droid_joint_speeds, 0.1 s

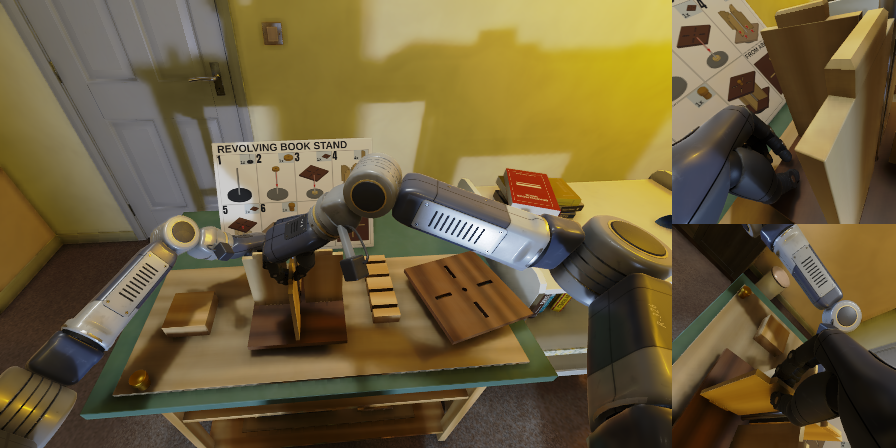R joints 25 87 -78 93 94 -61 -26, 466 51 200, 19 6 -98, 1 100 7, 2, tips 14 37 124, 23 53 125, 6 55 125, -10 43 56, -22 42 51. L joints 37 59 -67 65 89 -59 -25, 600 105 62, -11 -37 -92, -75 64 -16, 3, tips 15 -34 124, 16 -59 125, 6 -44 74, -10 -40 66, -21 -39 60. Torso joints 535. Base. Camera 119 -5 606, 76 -5 -64, -7 -100 0

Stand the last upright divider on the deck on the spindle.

[0.02, 0.12, -0.15, -0.01, 0.13, 0.15, -0.03, 1.00, 0.000, 0.001, -0.010, 0.000, 0.001, -0.009, 0.000, 0.000, 0.000, 0.000, 0.000, 0.000, 0.000, 0.000, 0.000, -0.01, 0.01, 0.00, -0.01, 0.01, 0.00, 0.00, 0.96, 0.000, 0.000, 0.000, 0.000, 0.000, 0.000, 0.000, 0.000, 0.000, 0.000, 0.000, 0.000, 0.000, 0.000, 0.000, -0.009, 0.000, 0.000, 0.00]
